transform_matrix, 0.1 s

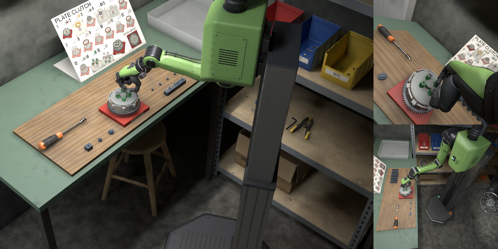R 459 -231 970, 0 0 -100, 97 -23 0, 8, tips 17 31 106, 18 64 108, 6 44 71, -10 40 66. Base. Camera -66 1304 2317, 13 -71 -69, -98 -21 4
matrix: 0.227 0.974 0.000 0.459 0.974 -0.227 -0.001 -0.231 -0.001 0.001 -1.000 0.970; gripper: 0.008; thumb: 0.017 0.031 0.106; index: 0.018 0.064 0.108; middle: 0.006 0.044 0.071; ring: -0.010 0.040 0.066
base: 0.000 0.000 0.000

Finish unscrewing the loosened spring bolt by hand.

matrix: 0.235 0.972 0.000 0.458 0.972 -0.235 -0.001 -0.233 -0.001 0.001 -1.000 0.968; thumb: 0.017 0.030 0.107; index: 0.018 0.063 0.108; middle: 0.006 0.044 0.072
